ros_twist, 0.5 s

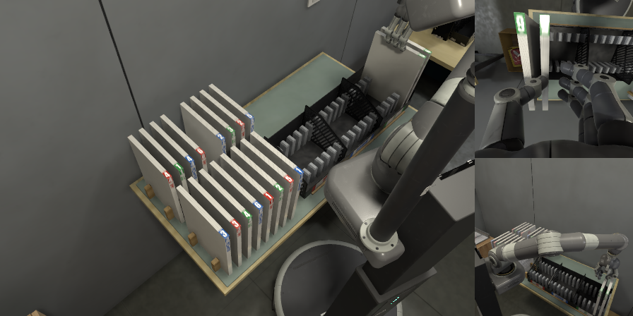R 551 -412 344, 1 6 -100, -30 95 5, 19, tips 0 -23 175, 30 20 178, 0 20 178, -30 20 178. Base. Camera -269 612 1261, 53 -23 -82, -42 -91 -2

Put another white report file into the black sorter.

twist: {linear: {x: -0.084, y: 0.241, z: 0.035}, angular: {x: 0.00, y: 0.00, z: 0.00}}
gripper: {position: 0.021}
thumb: {thumb_x: 0.000, thumb_y: -0.002, thumb_z: 0.002}
index: {index_x: 0.000, index_y: 0.002, index_z: 0.000}
middle: {middle_x: 0.000, middle_y: 0.004, middle_z: 0.000}
ring: {ring_x: 0.000, ring_y: 0.002, ring_z: 0.000}
cmd_vel: {linear: {x: 0.000, y: 0.000}, angular: {z: 0.000}}
